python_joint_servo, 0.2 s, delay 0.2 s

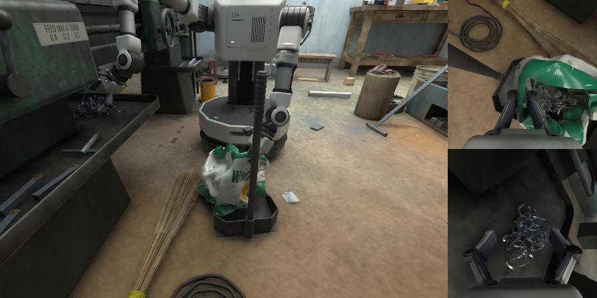R joints 121 26 99 78 56 101, 534 -575 459, 4 -77 -64, -59 -54 60, 96. L joints 93 -15 72 115 -24 32, 652 13 264, 37 -47 -80, -79 -61 0, 1. Torso joints 222. Camera 1303 -1 733, -85 -8 -52, -10 100 0
right.servo_j([2.106, 0.460, 1.725, 1.363, 0.984, 1.759])
right.gripper.move(0.096)
left.servo_j([1.622, -0.266, 1.259, 2.012, -0.423, 0.559])
left.gripper.move(0.001)
torso.move(0.222)

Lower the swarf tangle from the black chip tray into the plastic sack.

left.servo_j([1.622, -0.266, 1.259, 2.013, -0.423, 0.558])
left.gripper.move(0.000)
